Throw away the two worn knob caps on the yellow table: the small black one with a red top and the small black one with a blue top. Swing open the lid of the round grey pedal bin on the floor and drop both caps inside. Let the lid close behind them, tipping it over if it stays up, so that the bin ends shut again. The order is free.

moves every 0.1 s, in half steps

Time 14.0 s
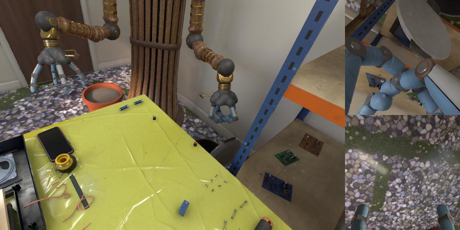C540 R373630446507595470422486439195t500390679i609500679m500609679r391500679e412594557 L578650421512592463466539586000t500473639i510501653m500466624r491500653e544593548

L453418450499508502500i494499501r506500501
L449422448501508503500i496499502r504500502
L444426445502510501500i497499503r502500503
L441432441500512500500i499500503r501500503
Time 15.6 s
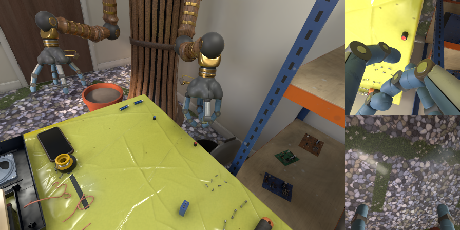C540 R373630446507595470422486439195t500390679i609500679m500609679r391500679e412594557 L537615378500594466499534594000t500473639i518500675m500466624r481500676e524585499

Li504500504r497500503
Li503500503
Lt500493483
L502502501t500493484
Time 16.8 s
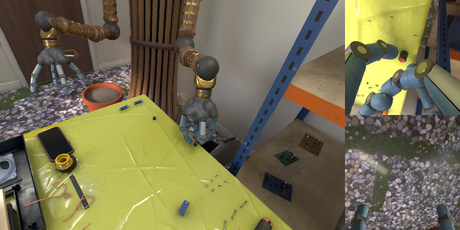C540 R373630446507595470422486439195t500390679i609500679m500609679r391500679e412594557 L537633374500594466500534594000t500473639i522500679m500467624r478500679e525586500

L501510498t500492484
L502502501500500500500
hold
Lt500493483
Lt500493482
hold
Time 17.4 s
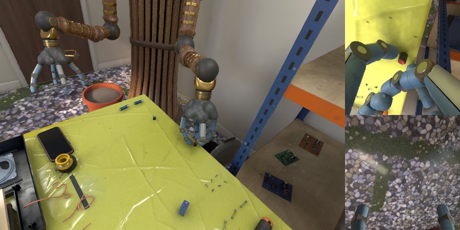C540 R373630446507595470422486439195t500390679i609500679m500609679r391500679e412594557 L537634373500594466500534594000t500473639i522500679m500466624r478500679e525586499

Li492500500r508500500
hold
Lt500493483i492500499r508500499
Lt500493484i495500499r505500499
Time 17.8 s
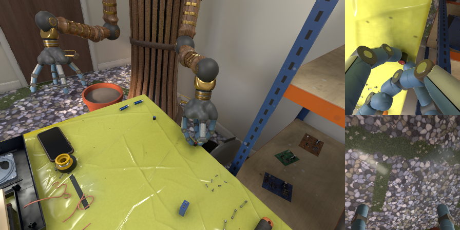C540 R373630446507595470422486439195t500390679i609500679m500609679r391500679e412594557 L537634373500594466500534594000t500473639i515500679m500467624r485500679e525586499

Li496500499r504500500
Lt500493483i494500499r506500499
Li491500498r508500498
Lt500493482r510500496
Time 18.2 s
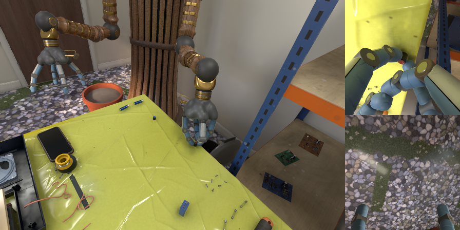C540 R373630446507595470422486439195t500390679i609500679m500609679r391500679e412594557 L537634373500594466500534594000t500473639i514500681m500467624r486500681e525586499

Li489499495r511500495
Li488499493r511500493
Li491500494r509500494
hold
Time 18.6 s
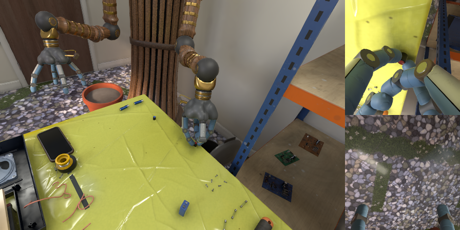C540 R373630446507595470422486439195t500390679i609500679m500609679r391500679e412594557 L537634373500594466500534594000t500473639i514499680m500467624r487500680e525586499

hold
L500480504
L501458507
L504438514500498500500
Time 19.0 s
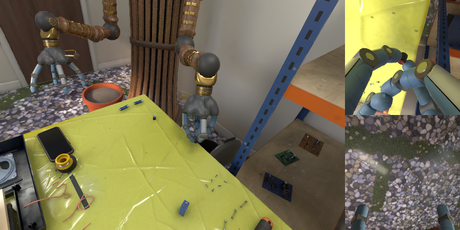C540 R373630446507595470422486439195t500390679i609500679m500609679r391500679e412594557 L537628374500594466499534594000t500473639i514499680m500467624r487501679e525586499

L510428527500496500500
L526440552499490502500
L542464575497482505500
L552490587495478504500
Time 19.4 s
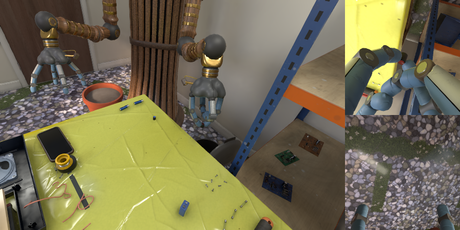C540 R373630446507595470422486439195t500390679i609500679m500609679r391500679e412594557 L543617387502593464489536593000t500473639i514499680m500467624r487501679e527588506

L554510591495478504500
L555526589498478503500
L554536586498478503500
L548548581498482503500
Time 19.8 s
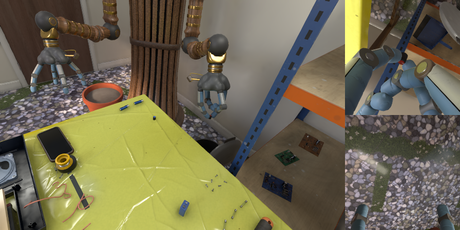C540 R373630446507595470422486439195t500390679i609500679m500609679r391500679e412594557 L555624406506592462473538588000t500473639i514499680m500467624r487501679e536593527

L545558574499486502500
L541570565502490501500
L536580558502492501500
L530586552501494498500
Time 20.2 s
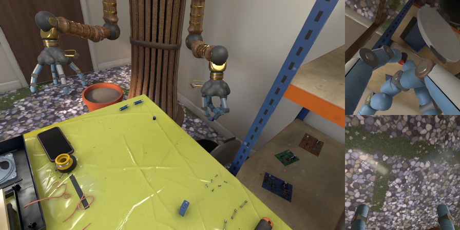C540 R373630446507595470422486439195t500390679i609500679m500609679r391500679e412594557 L564640419508593463466537586000t500473639i514499680m500467624r487501679e543593545

L529586551501494498500e529494558
L530586549501496498500e528492553
L530586549503496499500
L530586549503494499500
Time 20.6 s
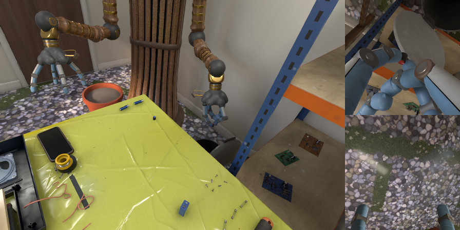C540 R373630446507595470422486439195t500390679i609500679m500609679r391500679e412594557 L570660430511593465464536586000t500473639i514499680m500467624r487501679e548592557

L529588551
L527588550501496498500
L528586548501496498500
L527588545501496498500
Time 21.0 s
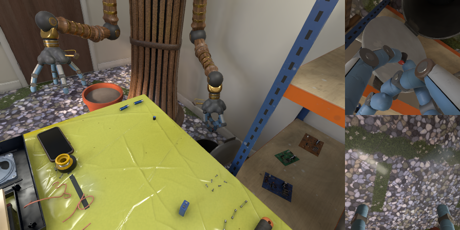C540 R373630446507595470422486439195t500390679i609500679m500609679r391500679e412594557 L576680441513593467461535585000t500473639i514499680m500466624r487501679e550590563

L526590543500496500500
L522592538500496500500
L519596531501496498500e501504487
L514598524501496498500
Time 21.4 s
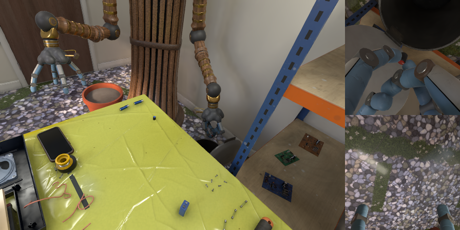C540 R373630446507595470422486439195t500390679i609500679m500609679r391500679e412594557 L581701448514594468459535584000t500473639i514499680m500467624r487501679e550591563

L510598519501496498500
L507592516
L504586509501498498500
L501576503
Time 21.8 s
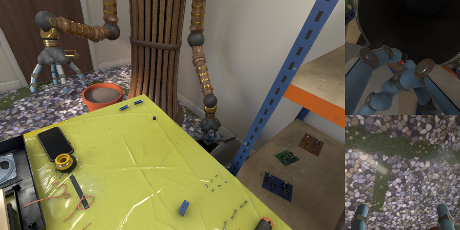C540 R373630446507595470422486439195t500390679i609500679m500609679r391500679e412594557 L583722451516594469457535583000t500473639i514499680m500467624r487501679e547593553

L499564502500498500500
L499550502
L499538502
L500520500
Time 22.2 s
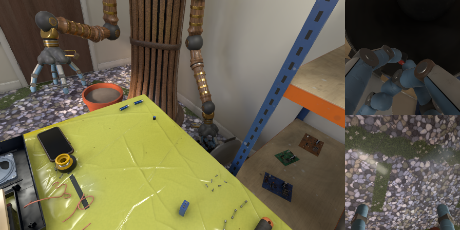C540 R373630446507595470422486439195t500390679i609500679m500609679r391500679e412594557 L582733451516594469457535583000t500473639i514499680m500467624r487501679e543594542

hold
hold
hold
Li506500500r492500501
Li508500501
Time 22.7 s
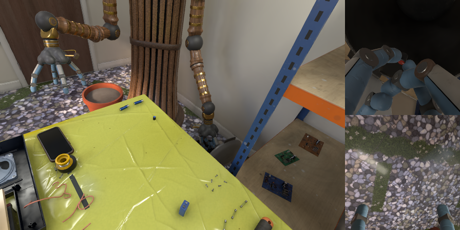C540 R373630446507595470422486439195t500390679i609500679m500609679r391500679e412594557 L583733451516594469457535583000t500473639i515499680m500467624r486501679e543594541

Li508500501r492500501
Li506500500r493500500
Li502501499r497500499
Lt500492483i500501499
